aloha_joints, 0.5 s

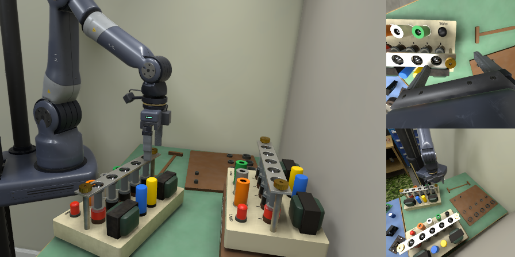R joints 48 15 103 0 62 165, 293 -260 955, 0 0 -100, 55 84 0, 110. Torso joints 449. Base. Camera 33 -991 1255, 44 85 -29, 89 -44 7
[0.838, 0.262, 1.799, -0.001, 1.076, 2.884, 1.00, 0.449, 0.000, 0.000, 0.000]

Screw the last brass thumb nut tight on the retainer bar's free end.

[0.837, 0.210, 1.745, -0.001, 1.182, 2.885, 1.00, 0.449, 0.000, 0.000, 0.000]
